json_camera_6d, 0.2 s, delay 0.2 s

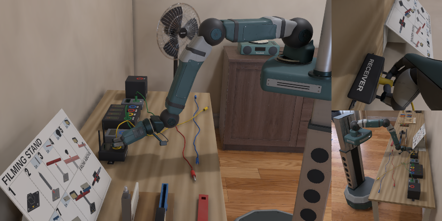R -200 128 1392, -79 30 53, -49 20 -85, 1, tips 12 35 105, 19 57 107, 7 45 63. Base. Camera 698, 1 -93 -38
{"arm": {"position": [-0.200, 0.128, 1.392], "rotation": [0.359, 0.933, 0.005, -0.495, 0.195, -0.847], "gripper": 0.001, "thumb": [0.012, 0.035, 0.105], "index": [0.019, 0.057, 0.107], "middle": [0.007, 0.045, 0.063]}, "base": [0.000, 0.000, 0.000]}

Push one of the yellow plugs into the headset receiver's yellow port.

{"arm": {"position": [-0.200, 0.129, 1.392], "rotation": [0.363, 0.932, 0.015, -0.494, 0.206, -0.845], "gripper": 0.006, "thumb": [0.012, 0.031, 0.105], "index": [0.018, 0.061, 0.107], "middle": [0.007, 0.045, 0.063]}, "base": [0.000, 0.000, 0.001]}
